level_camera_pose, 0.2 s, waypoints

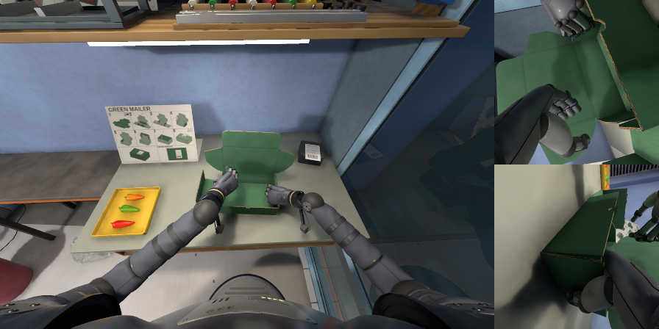R 124 672 380, 3 74 67, -100 2 1, 3, tips 16 35 124, 20 54 125, 3 54 125, -13 53 122, -28 62 109. L -100 560 392, -39 48 78, -89 1 -46, 40, tips 15 -19 124, 21 -74 125, 4 -74 126, -12 -75 122, -28 -76 110. Base. Head 0 50. Camera 704, 0 77 64, 100 0 0
R531668345503574567400502501003t500500500i500500500m500500500r500500500l500500500 L475640348461548578411501454040t500500500i500500500m500500500r500500500l500500500 B500500500 E500500

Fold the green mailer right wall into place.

R531668345502574567400502501000t503535482i499481491m501492496r501494497 L472639347471558576408505461066t500516500i500484500m500484499r500485500l500484498
